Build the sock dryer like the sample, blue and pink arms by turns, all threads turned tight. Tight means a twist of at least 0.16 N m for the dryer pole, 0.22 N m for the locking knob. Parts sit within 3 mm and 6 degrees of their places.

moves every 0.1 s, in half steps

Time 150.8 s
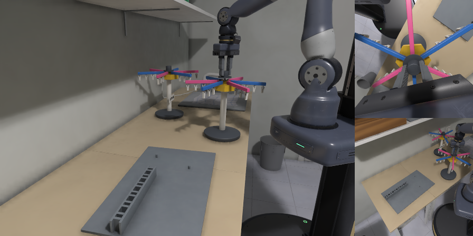C518 R550536515500600500416500445031e606437466

hold
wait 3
R500498504
R500498506
R500504504
R502508502
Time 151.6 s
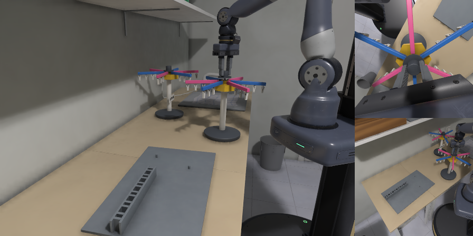C518 R550536516500600500416500445031e606437467

R500500500
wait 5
R502500500
R504498498500498498500
R504498496
R502502498
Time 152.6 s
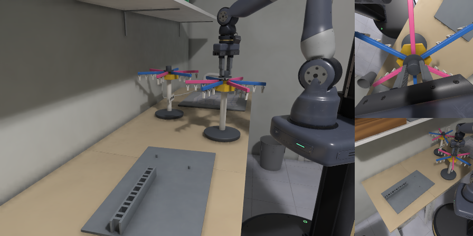C518 R550536515501600500417501444031e606437466

R502508500
R500512500
R500500500
hold
hold
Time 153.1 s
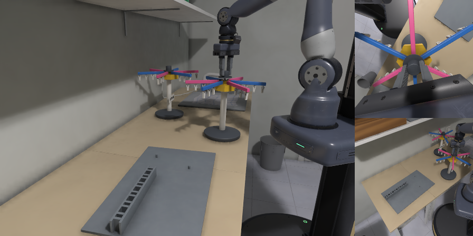C518 R550536515501600500417501444031e606437466

hold
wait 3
R498498498
R496498498498500502500
R496502498
R498508500
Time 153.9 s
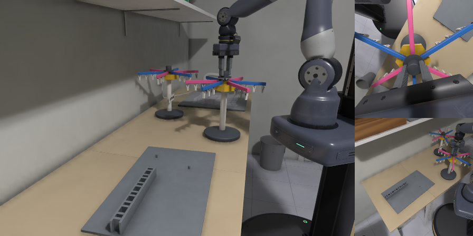C518 R549536515500600499417499444031e606437467

R500512500
R500500500
hold
hold
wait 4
R502498502502502500500
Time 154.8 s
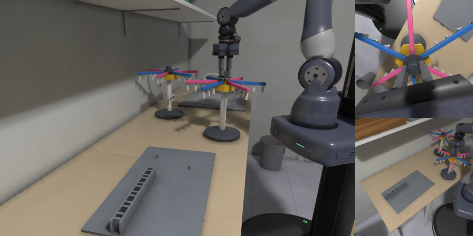C518 R549536515500600499417499444031e606437467

R504498504
R504504502
R502510502
R500510500
R498510500
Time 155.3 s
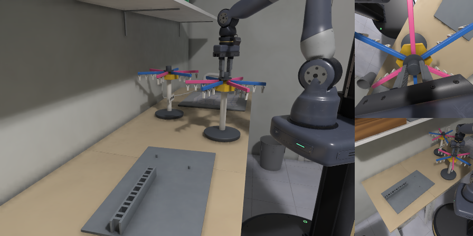C518 R550538516500600500416500445031e605437467

R498508500
R500500500
hold
hold
hold
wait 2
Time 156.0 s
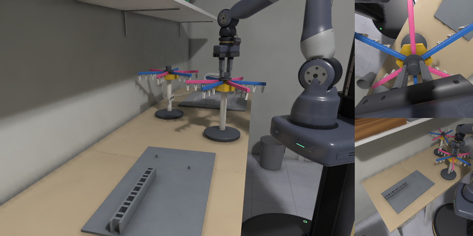C518 R550538516500600500416500445031e605437467

R498500500502522500500
R498500500502550498500
R500500500500578498500
R500500500500598498500
R500500500502608498500
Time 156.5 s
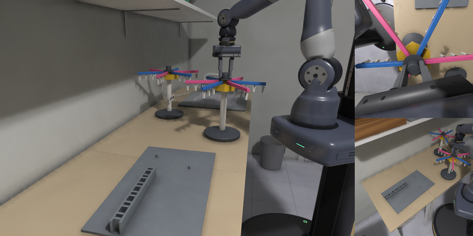C518 R550538516500600500400500506031e605437467

R500500500502610498500
R500500500500612498500
R500500500500610498500
R500500500500610498500
R500500500500610498500
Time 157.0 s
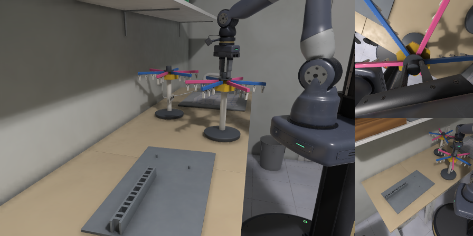C518 R550538516500600500455500589031e605437467

R500500498500610500500
R500500498500610500500
R500500498500610500500
R500500498500610500500
R500500498500610500500
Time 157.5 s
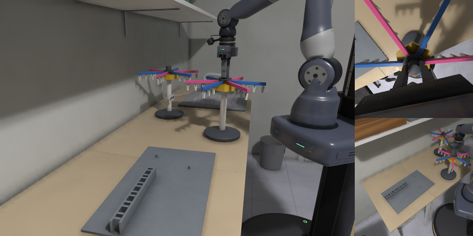C518 R550538516500600500554500584031e605437467

R500500498500610500500
R500500498500610500500
R498500498500610500500
R498500498500610500500
R498500498500610500500
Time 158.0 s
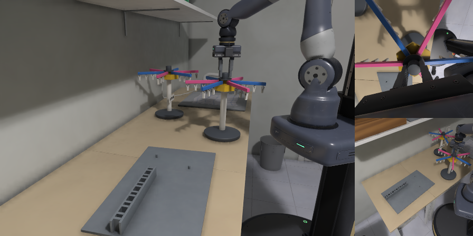C518 R550538516499600500600501497031e605437467

R498500498500610500500
R498500498500610500500
R498500500500610500500
R498500500500610500500
R498500500502612498500
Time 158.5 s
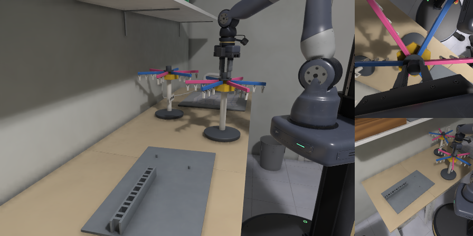C518 R550538516499600500557501418031e605437467

R498500500502612498500
R498500500500610500500
R498500500500608500500
R498500500502586500500
R498500500502562500500
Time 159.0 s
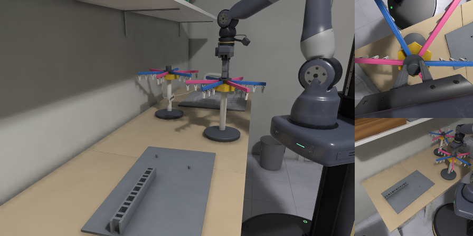C518 R550538516500600500460500409031e605437467

R498500500502532500500
R498500500502512500500
hold
hold
R498500500500476500510
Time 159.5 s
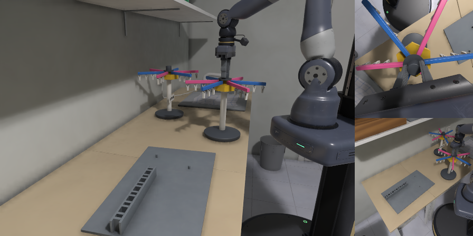C518 R550538516500600500451500413031e605437467

R498500500500450500509
R500500500500422500500
R500500500500400502500
R500500500500392502500
R500500500500390500500
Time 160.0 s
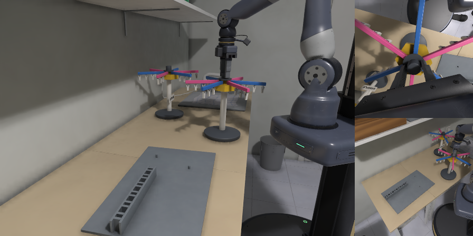C518 R550538516499600500534500406040e605437467

R500500500500390500500
R500498500500390500500
R502498500500390500500
R502500500498390500500
R500500500498390500500
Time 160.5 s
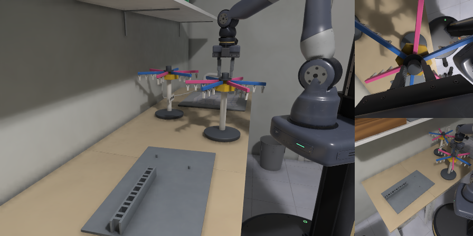C518 R550538516500600499598500481040e605437467

R500500500500390500500
R500500498500390500500
R500500498500390500500
R500500500498390500500
R500500500498390500500
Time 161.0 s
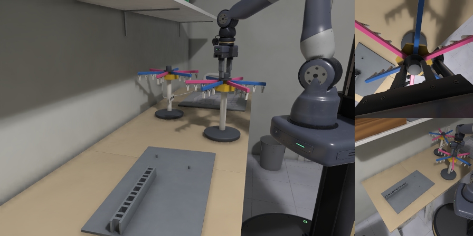C518 R550538516500600499566501575040e605437467

R500500500500392500500
R500498500500388500500
R502498500500390500500
R502500500500390500500
R500500500498390500500
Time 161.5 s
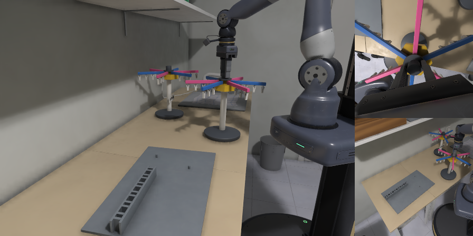C518 R550538515501600500478500598040e605437467

R500500500498392500500
R500500500500390500500
R500500500500390500500
R500498500500390500500
R500498500500388500500
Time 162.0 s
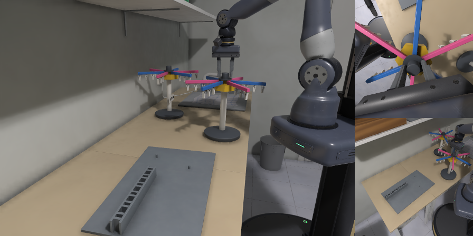C518 R550538516501600500402501521040e605437467

R500500500498390500500
R500500500498394500500
R500500502500412502500
R500500500500436502500
R502500500500466500500
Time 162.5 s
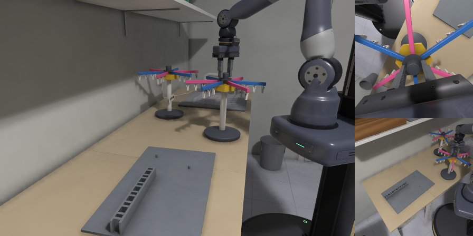C518 R550538516500600501416500446040e605437467

hold
hold
R500498500500502500461
hold
R500500500500500500500
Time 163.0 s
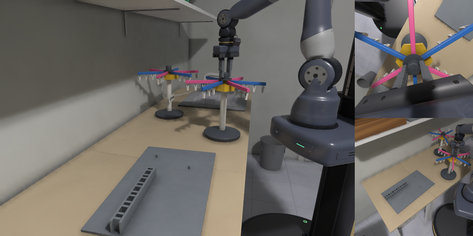C518 R550538516500600501417501444031e605437467

hold
R500500498500504500500
R500500498500524500500
R500500498500548500500
R500500498500576500500
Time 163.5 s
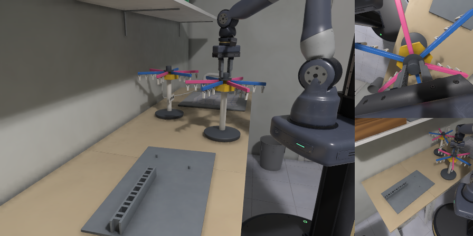C518 R550538516500600501406500467030e605437467

R500500498500598500500
R500500498500608500500
R500500498500612500500
R500500498500610500500
R500500498500612500500
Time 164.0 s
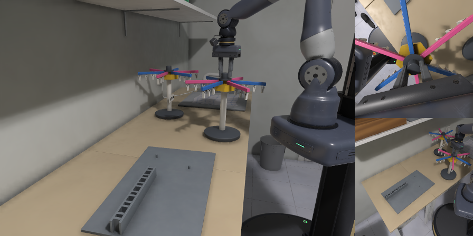C518 R550538516500600500422500562030e605437467

R500500498500614500500
R498500498500612500500
R498500498500610500500
R498500498500612500500
R498500498500610500500
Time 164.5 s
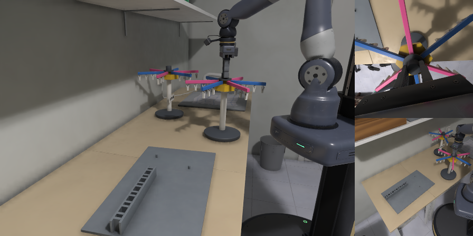C518 R550538516500600500515501599030e605437467

R498500498500608498500
R498500498500610498500
R498500498502610500500
R498500498502610500500
R498500500502610500500
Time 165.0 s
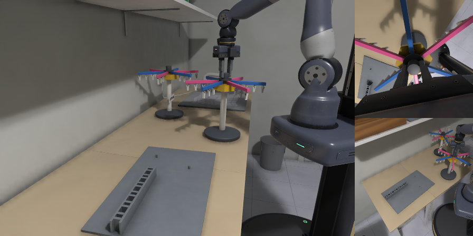C518 R550538515499600499588501547030e605437467

R498500500502612498500
R498500500500608498500
R498500500500610498500
R498500500500608498500
R498500500500610498500
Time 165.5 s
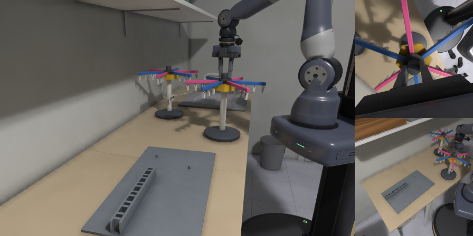C518 R550538515499600500586501448030e605437467

R498500500500612498500
R500500500500610498500
R500500500500610498500
R500500500500612498500
R500500500500606500500
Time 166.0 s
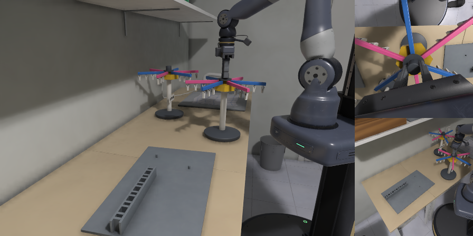C518 R550538516500600501498501400030e605437467

R500500500500586500500
R500500500500562500500
R500500498500534500500
hold
hold
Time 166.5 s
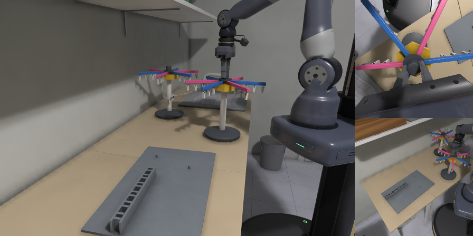C518 R550539516500600501451501413030e605437467

hold
R500500500500476500510
R500500500498450500500
R500500500498422500500
R500500500500402500500
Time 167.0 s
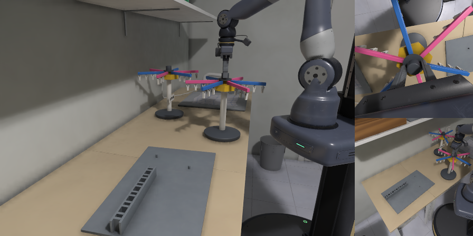C518 R550539516500600500493500400040e605437467

R500500500500392500500
R500500498500390500500
R500500500500392500500
R500500500500388500500
R500500500498390500500
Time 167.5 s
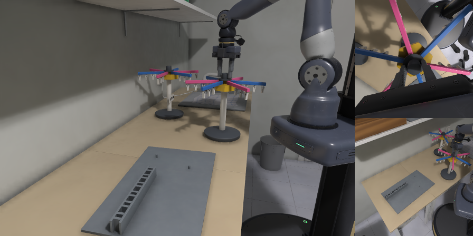C518 R550539516500600501582501443040e605437467

R500500500498390500500
R500498500500390500500
R500498500500390500500
R500500498500390500500
R500500500498390500500
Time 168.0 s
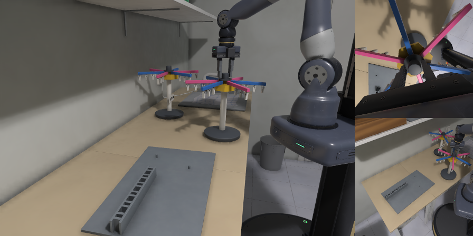C518 R550539515500600500591500542040e605437467

R502500500498388500500
R502500500500388500500
R500500500500390500500
R500500500500390500500
R500500500500390500500
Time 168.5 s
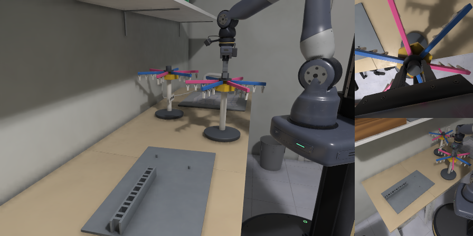C518 R550539516500600500509500600040e605437467

R500498500500390500500
R500498500500390500500
R500500500500392500500
R500500500500390500500
R500500500498388500500
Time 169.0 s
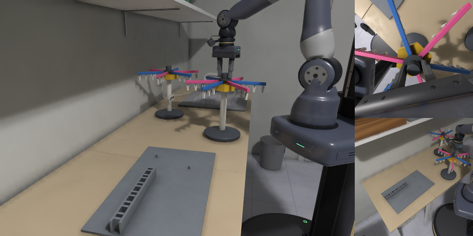C518 R550539516500600500419500559040e605437467

R500500500498390500500
R500500500500390500500
R500500500500388500500
R500498500500394500500
R500498500500414500500
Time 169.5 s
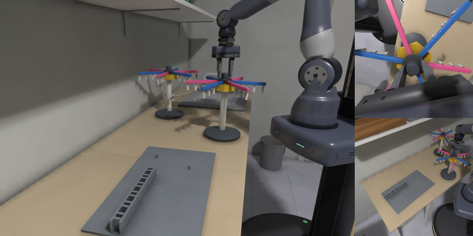C518 R550539516501600500407501463040e605437468

R502500500500438500500
R502500500500468500500
hold
R500500500500498500500
hold
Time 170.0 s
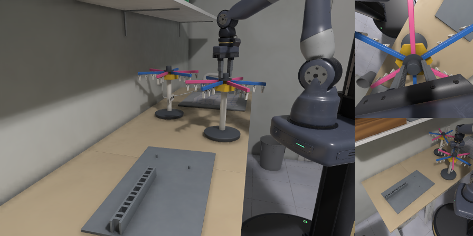C518 R550539516501600500417501444040e605437467

hold
R500498498500500500460
hold
R500500500
hold
R498500500500504502500
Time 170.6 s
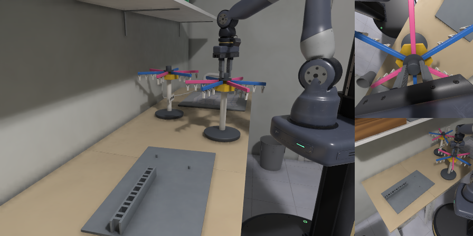C518 R550539516501600500417501444031e605437467

R498500500500524502500
R498500498500548500500
R498500498500576500500
R500500500500600502500
R500500498500610502500
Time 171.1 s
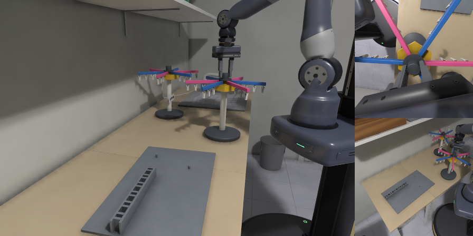C518 R550539516500600500400500494031e605437467

R498500498500612500500
R498500498500610500500
R500500498502610500500
R500500498502612500500
R498500498502610500500
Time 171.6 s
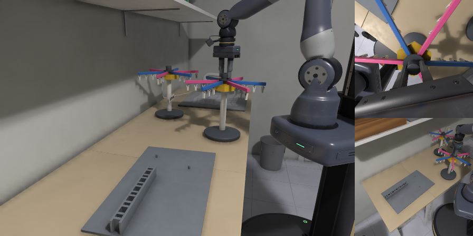C518 R550539516500600500436500577031e605437467

R498500498500612500500
R498500498502610500500
R498500498502608500500
R498500498502610500500
R498500498502610500500
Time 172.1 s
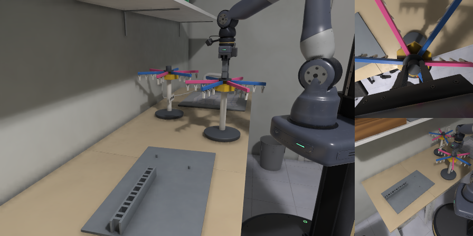C518 R550539516500600499534500594031e605437468

R498500498502610500500
R498502498502610500500
R498502500502610500500
R498502500502612498500
R498502498502610498500
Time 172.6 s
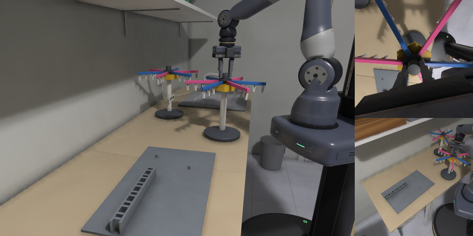C518 R550539516499600499598501517031e605437467

R498500498502608498500
R498500498500610498500
R498500498500610498500
R498500498500612498500
R498500498500610498500
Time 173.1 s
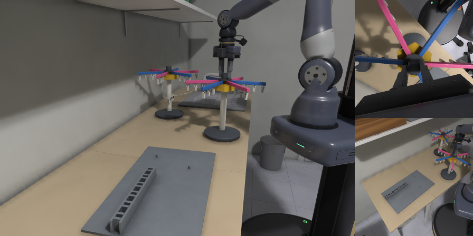C518 R550539516500600501565501424031e605437467

R498500500498610500500
R498500500498608500500
R498500498500606500500
R498500498500586500500
R498500500500564500500
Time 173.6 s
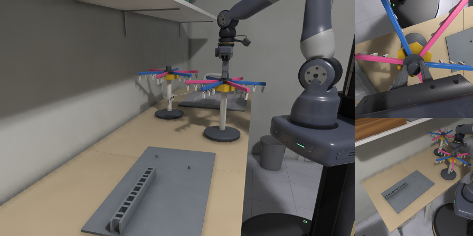C518 R550539516500600500465500406031e605437467

R498500500500534500500
hold
hold
R498500500500476500510
R498500500500450500509
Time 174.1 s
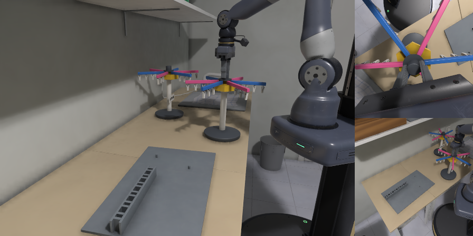C518 R550539516500600500457500410031e605437467

R498500498498422500500
R500500498498400500500
R502500500500392500500
R502500500500390500500
R500500500498388500500
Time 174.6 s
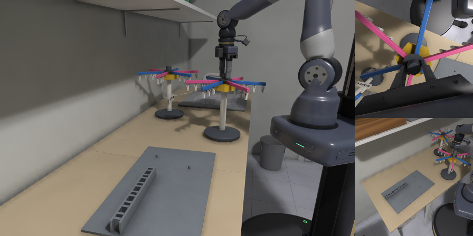C518 R550539516500600500544500410040e605437467

R500500500498390500500
R500500500498390500500
R500500500500390500500
R500500500500390500500
R500500500498388500500
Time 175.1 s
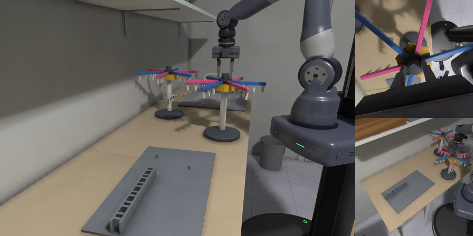C518 R550539516500600500600500492040e604437468

R502498500498390500500
R502498500500390500500
R500500500500390500500
R500500500498390500500
R500500500498390500500
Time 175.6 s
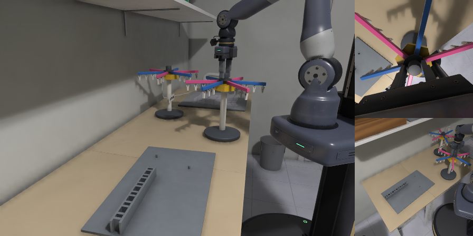C518 R550539516500600500566500575040e605437468

R500500500500390500500
R500500500500390500500
R500500500500390500500
R500500500498390500500
R500498498498390500500
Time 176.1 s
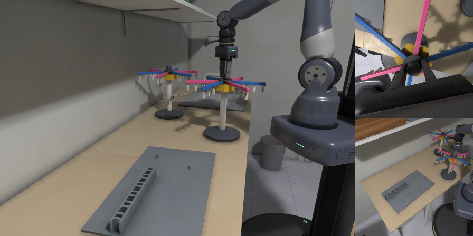C518 R550539516500600500459500591040e604437468

R500498500500390500500
R500500500500388502500
R500500500500390500500
R502500500500390500500
R500500500498390500500
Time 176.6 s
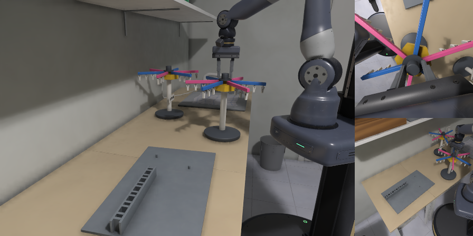C518 R550539516500600500401500511040e605437467

R500500500498394500500
R500500500500412500500
R502500498500438500500
R500498498500466500500
R500498500
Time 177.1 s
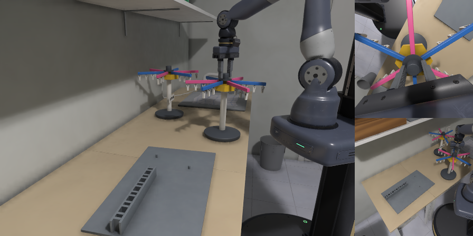C518 R550539515500600500417500444040e605437468

hold
hold
R500500500500500500460
hold
hold
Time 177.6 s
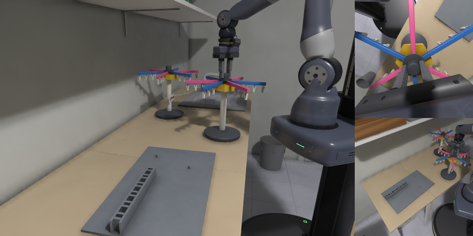C518 R550539516500600500417500444031e605437468

hold
R498500498500504502500
R498500498500524502500
R498500498500548500500
R498500500500576500500
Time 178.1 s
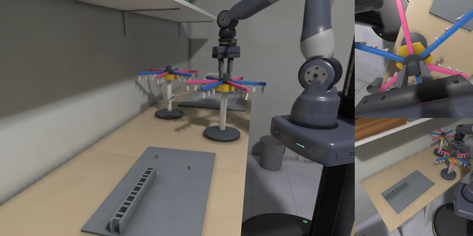C518 R550539516500600500406500466030e605437468

R500500500500600500500
R500500498502610500500
R500500498502610500500
R498500498500610500500
R498500498500612500500
